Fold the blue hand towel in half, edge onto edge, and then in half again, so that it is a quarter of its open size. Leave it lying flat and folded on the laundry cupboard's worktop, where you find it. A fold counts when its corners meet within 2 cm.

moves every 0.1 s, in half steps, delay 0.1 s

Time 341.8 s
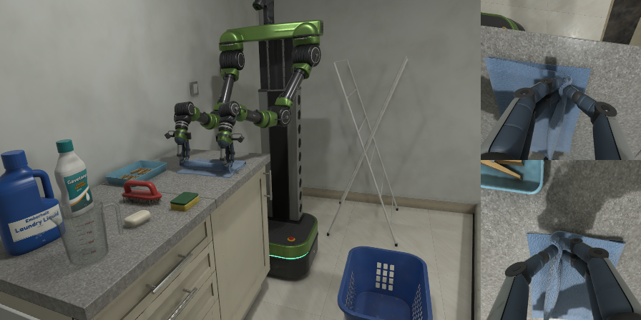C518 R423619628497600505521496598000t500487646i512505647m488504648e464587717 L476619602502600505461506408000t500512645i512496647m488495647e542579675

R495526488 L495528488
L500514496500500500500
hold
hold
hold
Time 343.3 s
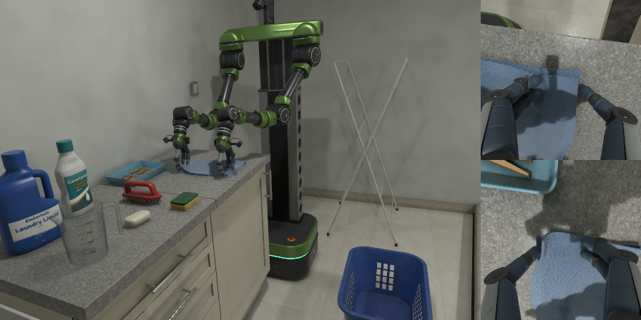C518 R422620625497600505521496598060t500461646i512538647m488538647e463586715 L475620598502600505461505408060t500539646i512462646m488462647e541577673

R496476484 L496478486
R494472483 L496474484
R494466483 L494466483
R496460484 L496462484
R500458488 L496458486
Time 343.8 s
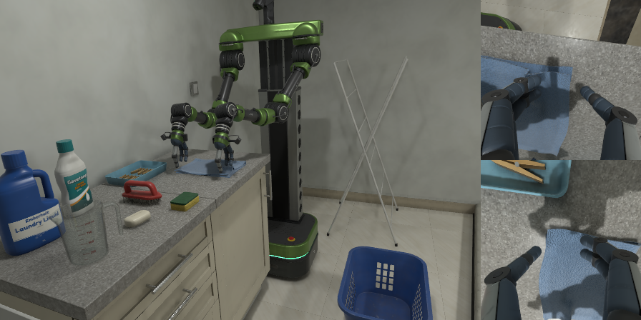C518 R420615621497600504521496598060t500461646i512538647m488538647e461582711 L474615595502600505461506408060t500539646i512462646m488462647e539573670

R505458491 L497458489501496503500
R516468496500494500500 L501466491507480508500
R527480502502488501500 L502476489514460520500
R539490504503480502500 L505484487521434531500
R550496506503474502500 L506490485528414539500
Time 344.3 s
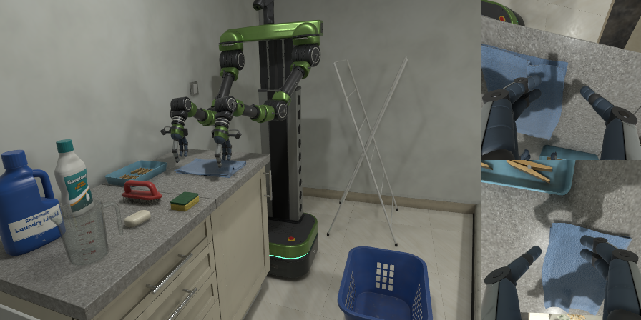C518 R423609620496600505516496599060t500461646i512538647m488538647e461581710 L473609593493599511477509403060t500539646i512462646m488462647e538570667

R558500508506470501500 L507492481531400541500
R562502509506468501500 L505492480535392544500
R565500508506466501500 L502492480537386540500
R568500507506466501500 L499490481536384537500
R568498507506466501500 L497490482539382532500
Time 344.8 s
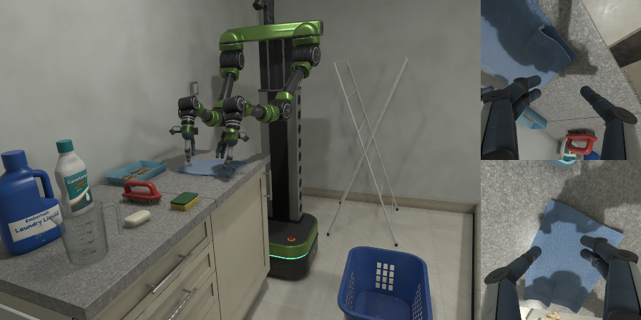C518 R435609621493599508494492600060t500461646i512538647m488538647e466583711 L472607589455588513542534416060t500539646i512462646m488462647e542570663

R568498507504466500500 L494490483540384526500
R567496509504466500500 L492492482545384522500
R566496511503464499500 L492492482548384517500
R565498512502464501500 L492492482549382515500
R565498512502464501500 L496494484551384511500
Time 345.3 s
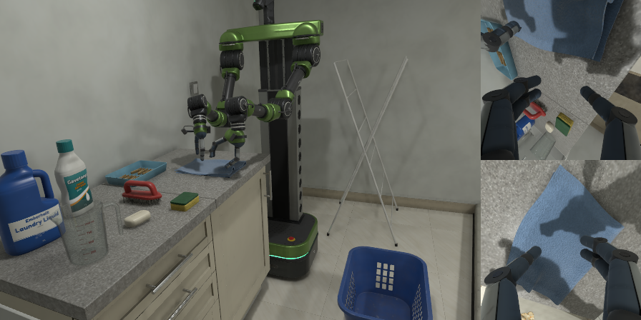C518 R448609623491599509471489595060t500461646i512538647m488538647e470585712 L470606585438578494578560483060t500539646i512462646m488462647e542566660

R564498514502464501500 L496494486551384511500
R564498514503464499500 L499498490551384511500
R561498515504464498500 L502502497551384511500
R560498516504464498500 L504504500550382510500
R557496517503466499500 L506506506550382510500
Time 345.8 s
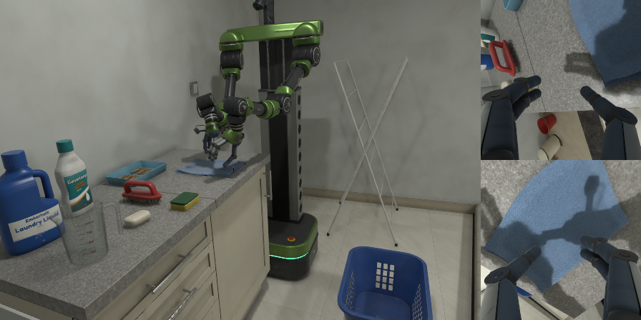C518 R460609625489599508448487584060t500461646i512538647m488538647e475587713 L469606582445579474553557562060t500539646i512462646m488462647e541561656

R558498520501466498500 L507506508549382508500
R560498521500466500500 L507506516551382504500
R560500521497466501500 L508506518551384500500
R560502521495464501500 L506506525554386495500
R560506521495464501500 L506508529556386491500
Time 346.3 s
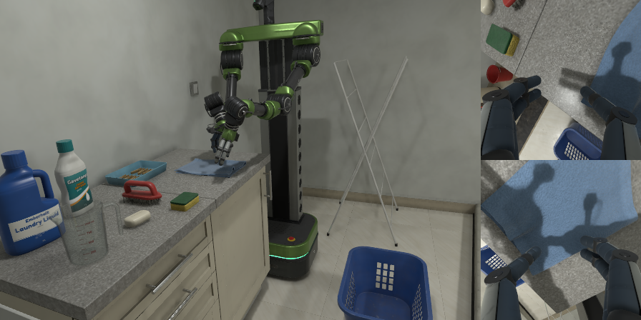C518 R472609629487599504429488570060t500461646i512538647m488538647e479589716 L471608584469589467484529594060t500539646i512462646m488462647e541562656

R557508517494464503500 L509510536560388489500
R557512513496466502500 L512516542561388487500
R554516503496466502500 L513520545560394489500
R550516497498468503500 L512522547555402488500
R542516495499472502500 L510520543547420491500
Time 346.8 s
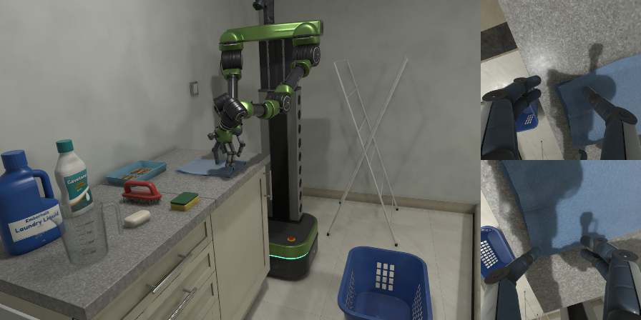C518 R483612630485599497415488551060t500461646i512538647m488538647e483591719 L473611592494600493422499563060t500539646i512462646m488462647e541560655

R534512494499478502500 L506516538538438494500
R520508498500486500500 L504510525525460496500
R512502500 L503504515
hold
hold
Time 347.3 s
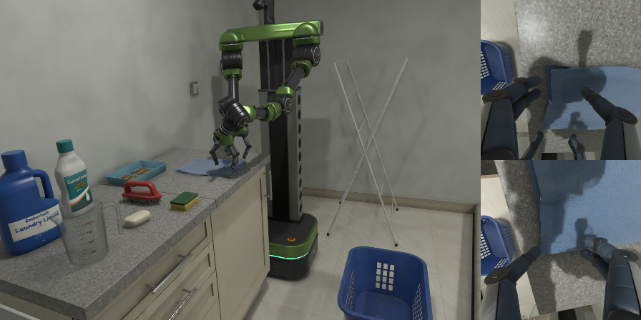C518 R487614629484599496410488542060t500461646i512538647m488538647e484591718 L474614597497599510408493538060t500539646i512462646m488462647e542562656

hold
R508518502 L506516506
R515536502500502500500 L508534510501502498500
R520552502 L512550512
R518554501 L510554511504504498500
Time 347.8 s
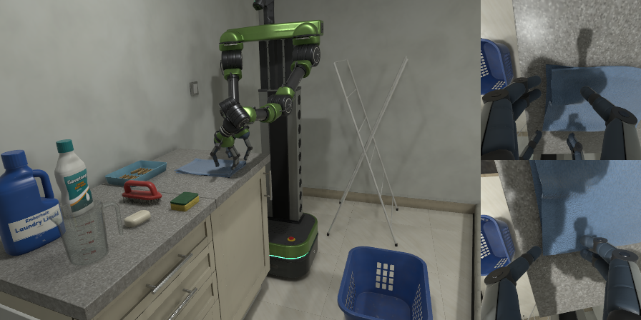C518 R489618629484599496410488543060t500461646i512538647m488538647e485591720 L475618598497599510408494538060t500539646i512462646m488462647e542563656

R513550501500502500500 L507550508
R508540502 L504540505
R503526502 L502524504
L502514504
hold
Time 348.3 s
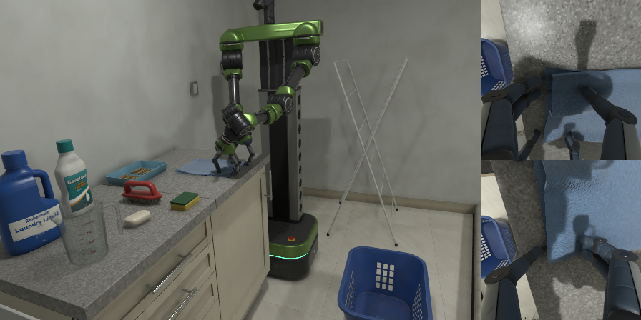C518 R491624629485599495411489544058t500463645i512538647m488538647e485592721 L476624598498599511408494539060t500540646i512462646m488462647e542562656

Rt500497501
hold
Rt500496501 Li500500502
R498514503t500504501i500495500m500495500 L501510503t500495500i500505502m500505500
R495510504504500505500t500505501 L500508504i500505501
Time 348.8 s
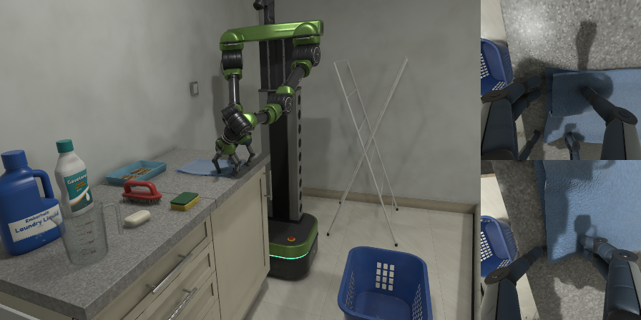C518 R491624629486599495411490544057t500463645i512537647m488538647e485592721 L476624598498599511408494539060t500539646i512462646m488462647e542562656

R494508506503500506500i500495500m500495500 L497508505503502502500m500505500
R492508507505500507500i500495500m500495500 L494508506t500495500m500505500
R489510507t500505500i500495500m500495500 L493508508t500495500m500506500
R488510509505500507500i500495500m500494500 L490508508503500502500t500495500i500500501
R488510509i500494500m500494500 L492508509t500495500m500506500
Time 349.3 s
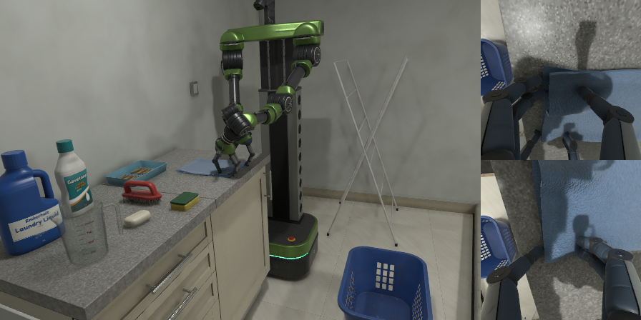C518 R490623629484599496411488544049t500465645i512530647m488531647e485592721 L475624598498599511408494540050t500533646i512462646m488470647e542561656

R488510509t500505500i500494500m500494500 L492508509503500499500t500494500m500506500
R489508507502500501500i500494499m500494499 L492508509500502496500t500494500i500500501m500506500
R488508509499500497500t500500501i500494499m500494499 L492506509500502493500t500494500m500506500
R488506509i500494500m500494500 L492506509498502492500t500494500i500501500m500506500
R488506509t500499500m500495500 L493506508t500494500i500500499m500506500
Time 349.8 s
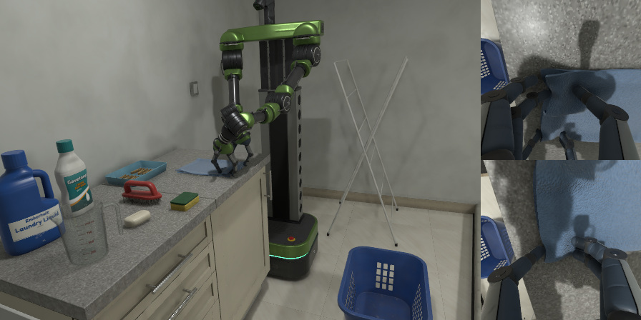C518 R489623630486599495411489544041t500465646i512522646m488524646e484593722 L473624599501599511408497540041t500526646i512458647m488478647e540560656

R489506507i500496500m500495500 L493504508499500497500t500495500i500499500m500506500
R492506507502500504500t500501500i500495500m500495500 L496506507t500495500m500506499
R493506505503500506500t500501500i500495500m500495500 L496506507t500495500i500499500m500507499
R493506505505500507500i500495500m500495500 L496506507500500500500t500495500m500506499
R492508507505502507500t500501500i500495500m500495500 Lm500505500
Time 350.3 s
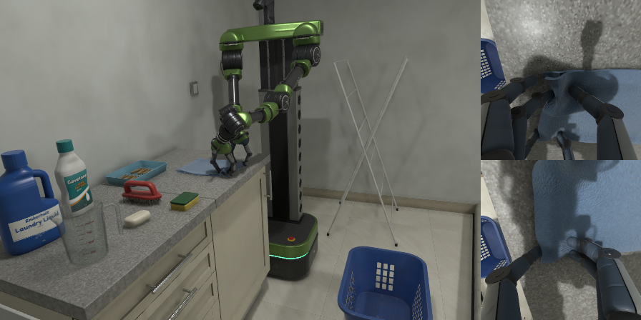C518 R487623631484599496411488543038t500462646i512516647m488517647e484593723 L471624600501599510408497540031t500519645i512457647m488485647e539559656

R492508507505502507500t500501500i500495500m500495500 L496506507502500501500t500495500m500505500
R492508507504502509500t500501500i500495500m500494500 Lm500506500
R490508506506500510500t500501500i500495500m500494500 L496506507t500501500m500507499
R489508507506500510500t500501500i500494500m500494500 L496506507m500508499
R489510507t500500501i500494500m500494500 L496506507m500508499
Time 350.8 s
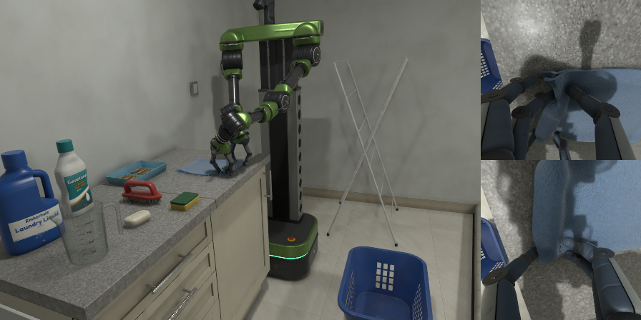C518 R487623631481598498411484544035t500458645i512510647m488511647e484593722 L471624600500599511408496540026t500516645i512457646m488489648e538559656

R489510507t500501500i500494499m500494499 L496504507m500507499
R489510507t500501500i500494499m500493499 L496504507m500508499
Rt500501500i500494499m500494499 Li500501500m500504498
R492508507t500501501i500495500m500495500 L497502505t500496499i500505500m500507497
Rt500505500i500499499m500498499 Lt500490497i500509500m500510495
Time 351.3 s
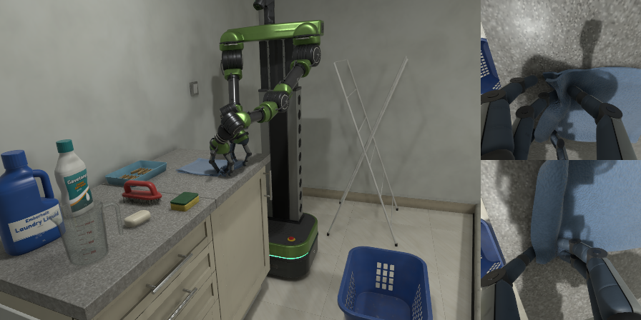C518 R486623631480598498412483544031t500454645i512502646m488503647e484593722 L470624601501599511408496540026t500518645i512458646m488492648e538559656

R494506506t500511500i500496498m500496498 L500500504t500487495i500511499m500513494
R494502506t500517499i500493496m500492496 L501496503i500509499
R494496506501500503500t500516499i500492496m500492496 L500490504500500500500t500489496i500506499m500514494
R492486507498500499500t500513499i500492497m500492497 L497482505i500504500
R488474509496500495500t500509498i500494498m500493497 L490472508501500503500t500489497
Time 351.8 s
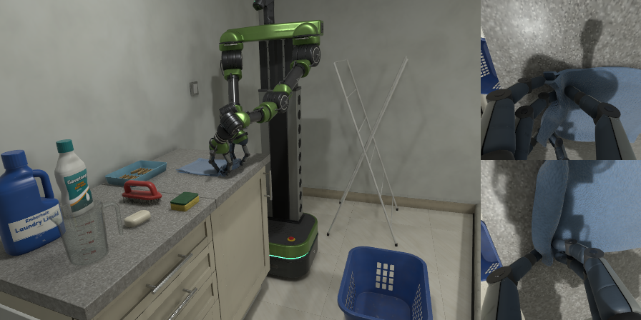C518 R484623632479598498412482544009t500469644i512495643m488496643e484593722 L469623601501599511409496540016t500514644i512469646m488493647e538559656

R480466511495500493500t500508499 L485464510t500489496i500502500m500515494
R473460514495500493500t500505499i500498499m500497499 L479458513500498504500
R468460516495500493500t500501500i500501501m500500501 L473458514500498504500t500488496i500502500m500516494
R467462518495500493500t500500501i500502501m500501501 L472462516
R473472514496500495500 L478470515501500503500m500517494
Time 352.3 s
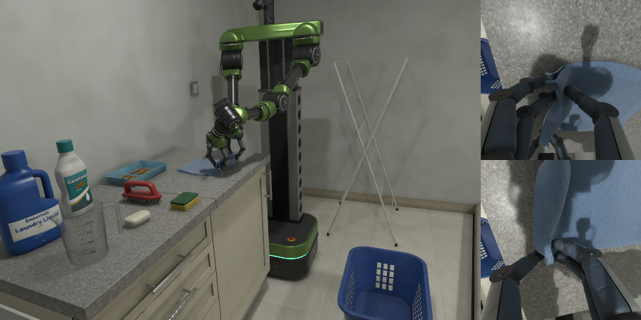C518 R479615634485599495411488544007t500471644i512495644m488496644e481593724 L465616603498599512408494540014t500513645i512472646m488493648e536559657

R482482510 L487480511t500487495i500502499
R493492505498500499500
hold
Rt500501499 Lt500486495i500501500
L502498501
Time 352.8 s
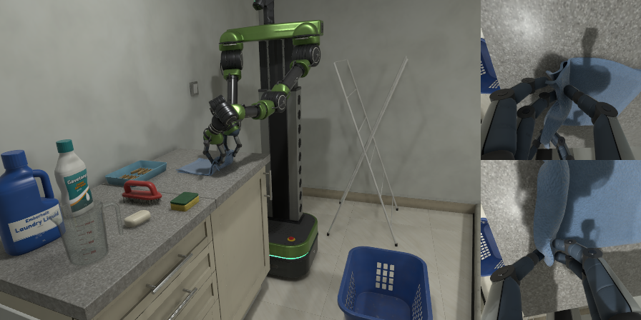C518 R477613635486599494411490544008t500471645i512496644m488496645e480594724 L463613604498599512408493540012t500513645i512474645m488493649e536559658

hold
Lt500486494i500501500m500518492
R501496503 L501494503
R495482509498500499500 L495478509i500501500
R484462516495500497500 L488458516499500502500t500486494
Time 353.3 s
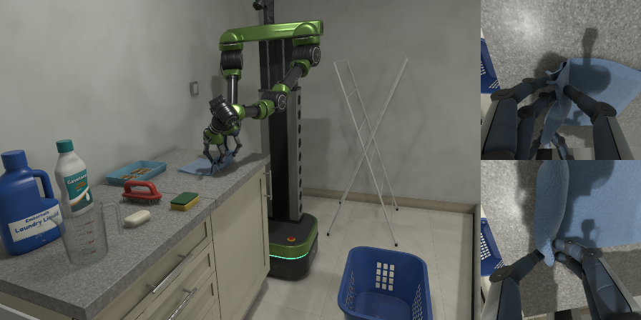C518 R477613635486599494411490544008t500471644i512496644m488496645e480594724 L463612604498599512408493540012t500512646i512475645m488492649e535558658

R471442525491500495500 L477436524496500502500i500501500
R458428533491500492500 L465422528494498503500
R439428541488500488500 L448420534488498505500
R423438545486500485500 L434430538485498505500
R415470543487500486500 L428464539483498506500
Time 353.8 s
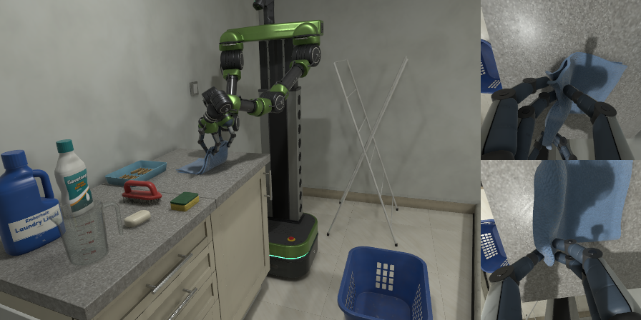C518 R468600641492599486410499545008t500471644i512496644m488496645e475594726 L455599609495600506408493539011t500512646i512475645m488492649e532559661

R419502539489500487500 L431500534484498504500
R433526531493500492500 L446528529486498504500
R452534523497500494500 L460538521489500503500
R473526514 L479528513
R489514507 L492516507496500502500
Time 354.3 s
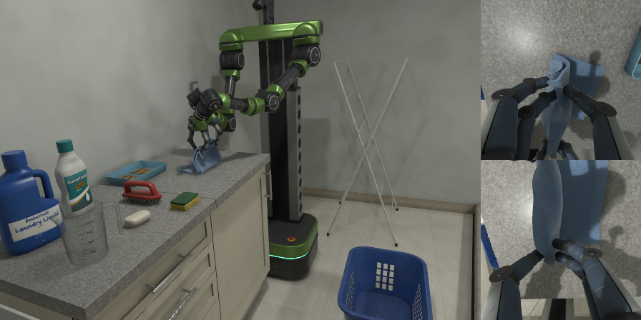C518 R455604647499598481411507544008t500471644i512496644m488496645e471596732 L444602614493600497408495539011t500512646i512475645m488492649e528560666

L499504502
hold
R502500501
hold
R498506503 L501504505499500502500
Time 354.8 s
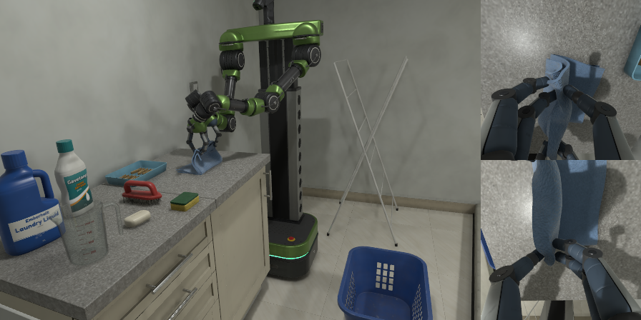C518 R454604647499598482411507544008t500471644i512496644m488496645e471596732 L443603614493600497408495539011t500512646i512475645m488492649e527560667

R494516510498500499500 L498516511497500501500
R484530516 L492534514
R477542519 L484548516495500501500
R472552516498498499500 L479558516
R470556515 L478560515
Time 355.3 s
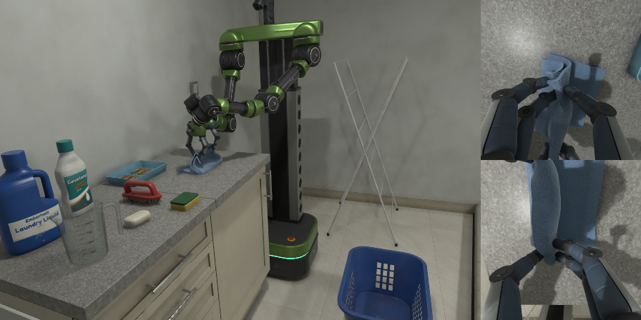C518 R451610650500598481411508544008t500471644i512496644m488496645e471597736 L441610616492600495408495539011t500512646i512475645m488493649e527561669

R474552513 L480556511497498501500
R480544511498500499500 L483546509
R486530508 L489532507
L494516506499500502500
L500506504
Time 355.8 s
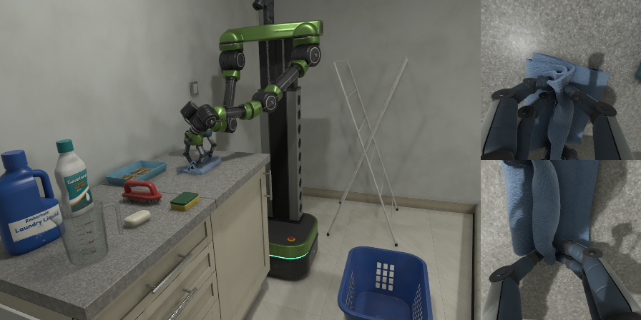C518 R446619652501598480411510544008t500471644i512496645m488496645e471598740 L437618618492599494408495539011t500512646i512475645m488493649e525560669

Ri500499500
hold
hold
Rt500501500i500502500m500502500 Lt500488495m500514494
R502496501t500501501i500514502m500514502 L503498499t500499498i500499501m500501497
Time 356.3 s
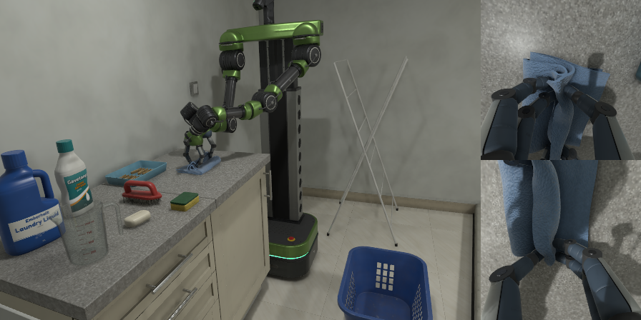C518 R446619652501598480411510544009t500471644i512497645m488497645e471598740 L437619618492599494408495539011t500512646i512475645m488492649e525560670

R502494501i500521502m500521502 L502496501t500511500i500498502m500486498
R502492501i500523501m500523501 L502494501t500516500m500484498
R499492502i500520501m500520501 L501492503t500517501m500480498
R498490503i500514500m500514500 L501490503t500513500m500484499
R495490504 L497490505t500504500m500491500
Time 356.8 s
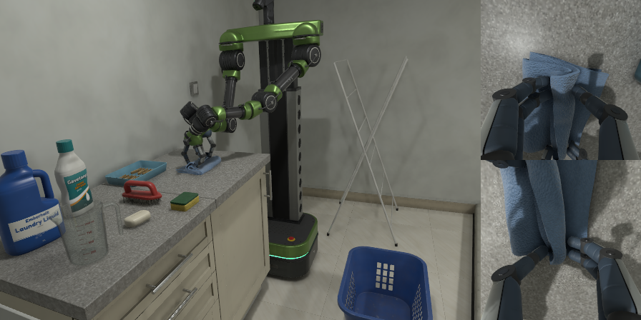C518 R446618652501598480411510544034t500472645i512523647m488523647e471598739 L436618618492599493408495539039t500529646i512473647m488474646e525560670

R494488506m500504500 L494488506t500499500m500498501
R492486507 L492484507t500498500i500502500m500500501
R489482507 L489482507t500494499i500506499m500505500
R487478506 L488478509t500489497i500510498m500509498
R486474508 L488472509t500490497i500508498
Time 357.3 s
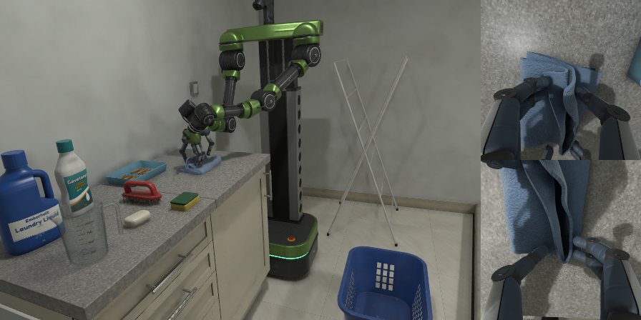C518 R444615653501598480411510544038t500472645i512527647m488527647e470598739 L434615619492599493408495539032t500525645i512478646m488474646e523558670

R486466508 L486466508t500495499i500505499m500505499
R486460508 L486458508i500502500
R486452508 L488452509t500502502i500500501m500500501
R489450507 L490450508
R494462506 L494460506t500507502i500491501m500495501
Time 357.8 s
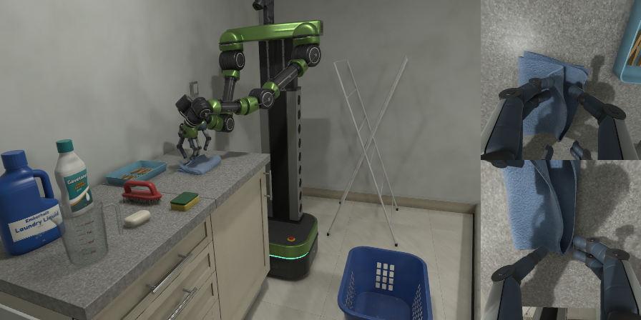C518 R440608654501598480411510544038t500472645i512527647m488527647e467596736 L431608621492599493408495539024t500521644i512482646m488478646e521555670

Lt500507501i500491501m500495501
hold
R502496501 L503496502m500497500
hold
hold
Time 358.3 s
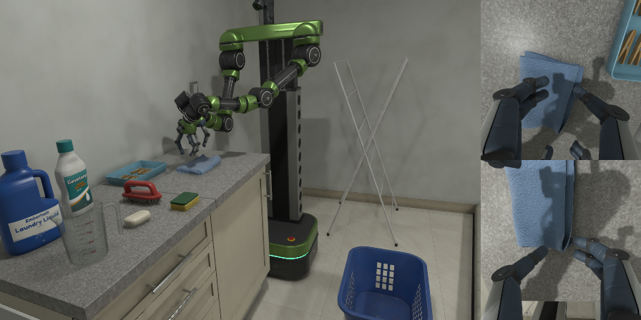C518 R440605655501598480411510544038t500472645i512527647m488527647e466596735 L430605621492599493408495539037t500528646i512474647m488473647e521554670

R517504494 L513476498
R536512486 L525452494
R552520479 L546428485
R560526477 L566418478
R551536481 L589422471
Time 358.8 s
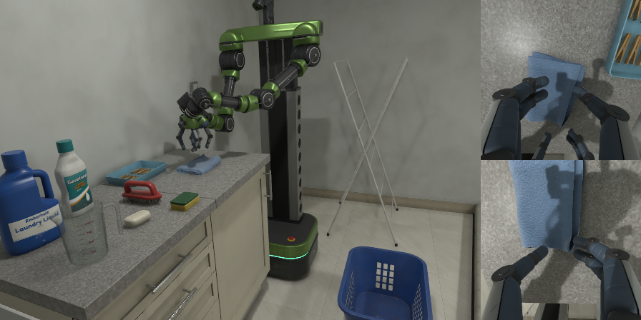C518 R446608652501598480411509544038t500472645i512527647m488527647e469597736 L435596619492599493408495539038t500528646i512473647m488473646e523557669

R537546489500500500500 L605432464
R513552498 L615448461
R496550507 L621460459
R487542511 L625468460
R487532511 L625472460
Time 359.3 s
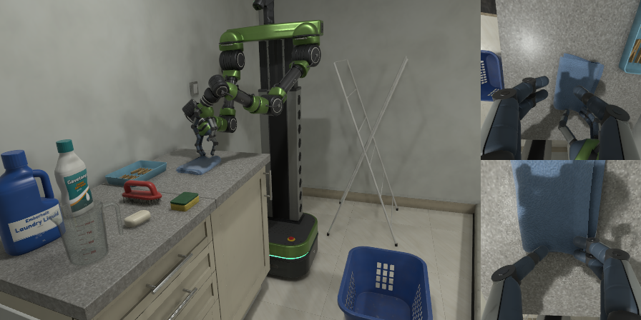C518 R449617651501598480411510544038t500472645i512527647m488527647e472598739 L457586611491599493408495539038t500528646i512473647m488473646e534565665

R493522508 L621474459
R498508503 L614476463
R502494501 L597480469
R502480501 L577484475
R499466502 L548490486
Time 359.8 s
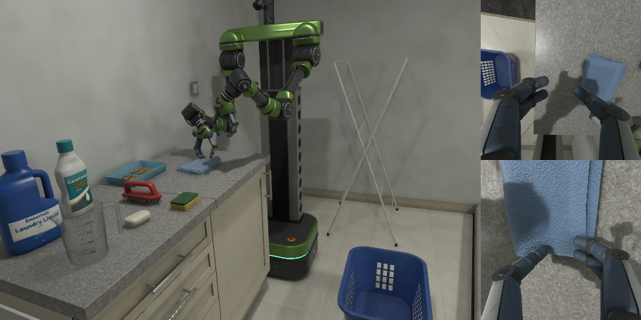C518 R448619652501598480411509544038t500472645i512527646m488527646e472599740 L479581603491599493408495539038t500528646i512473647m488473646e544570661

R499452502
R498446503
R498444503
R499460502 L502498501
R501476503
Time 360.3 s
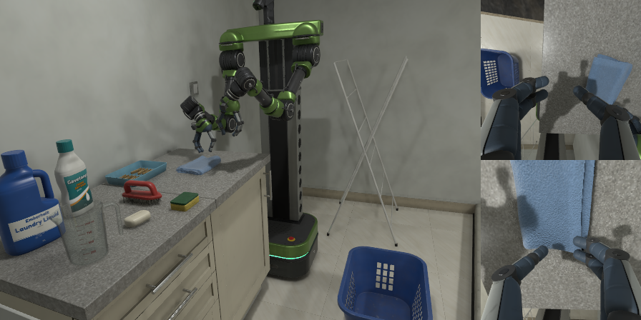C518 R447610652501598480411510544038t500472645i512527646m488527647e470597737 L481581602492599493408495539038t500528646i512473647m488473646e545570660

hold
hold
hold
hold
R492486514494504499500t500491500i500509500m500509500
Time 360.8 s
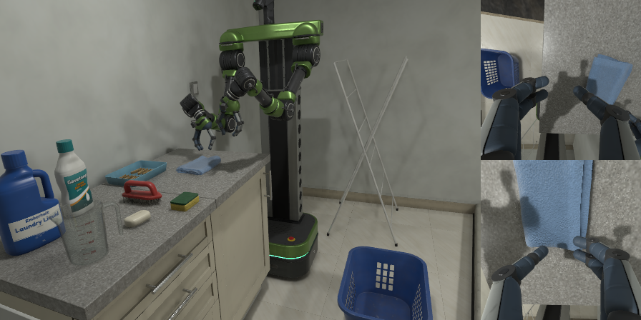C518 R447609652501598480411509544038t500472645i512527646m488527647e469597736 L481581602492599493408495539038t500528646i512473647m488473646e545570660

R481472528488510497500t500489500i500511500m500511500
R462450549481514493500
R446434561478516487500m500506500
R429430563475512476500
R424436560476508470500
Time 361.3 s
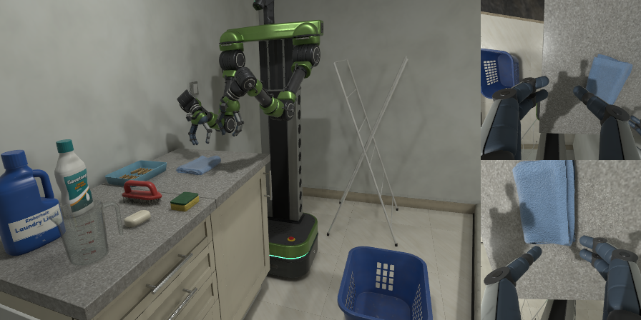C518 R440599660505595468415521549059t500461645i512537646m488537647e467598742 L481581602492599493408495539038t500528646i512473647m488473646e545570660

R438434563476510477500
R459428571477516491500
R486428571482522508500
R505434563484524519500
R516448549490522522500
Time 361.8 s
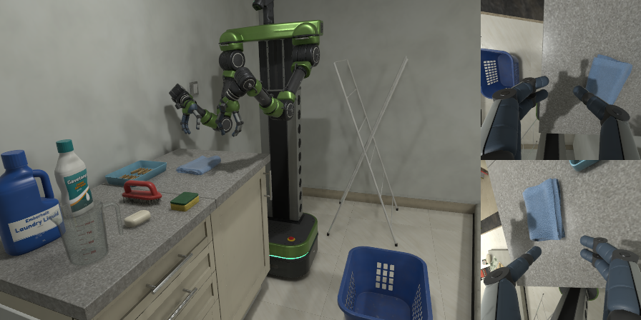C518 R431586673505588454422533553060t500461645i512537646m488538647e465599748 L481581602492599493408495539038t500528646i512473647m488473646e545570660

R516460537492518518500
R510476522496512511500
hold
hold
hold
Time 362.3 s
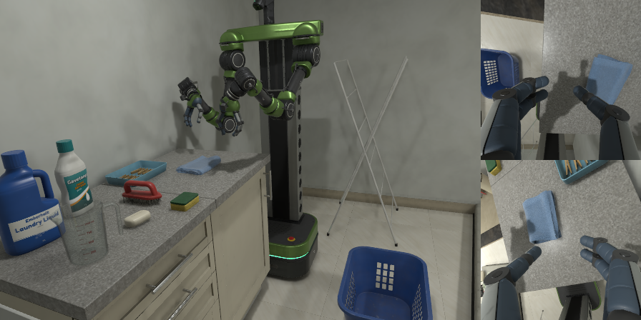C518 R433581677494587450424529559060t500461645i512537646m488538647e469600752 L481581602492599493408495539038t500528646i512473647m488473646e545570660

R503498502 L503498502
hold
hold
hold
hold
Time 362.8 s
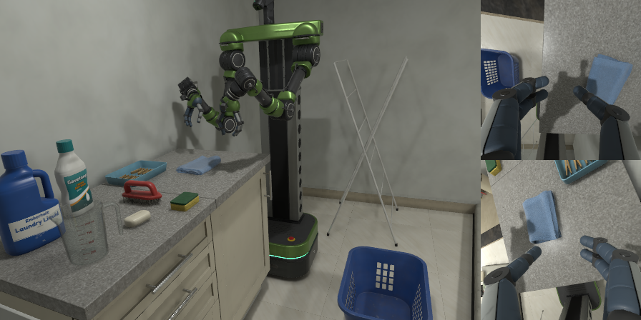C518 R433581677494587450424529559060t500461645i512537646m488538647e469600752 L481581602492599493408495539038t500528646i512473647m488473646e545570660

hold
hold
hold
hold
hold
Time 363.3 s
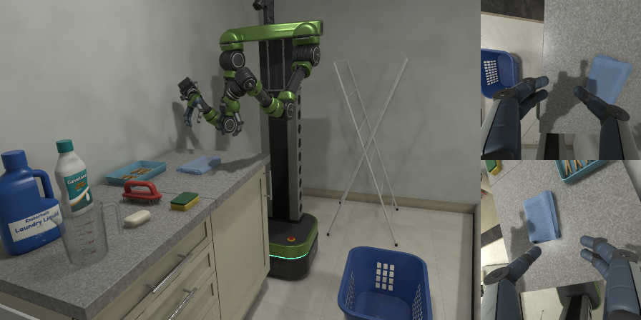C518 R433581677494587450424529559060t500461645i512537646m488538647e469600752 L481581602492599493408495539038t500528646i512473647m488473646e545570660

hold
hold
hold
hold
hold
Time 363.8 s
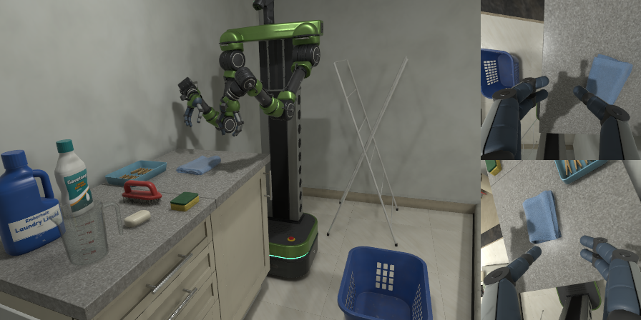C518 R433581677494587450424529559060t500461645i512537646m488538647e469600752 L481581602492599493408495539038t500528646i512473647m488473646e545570660

done
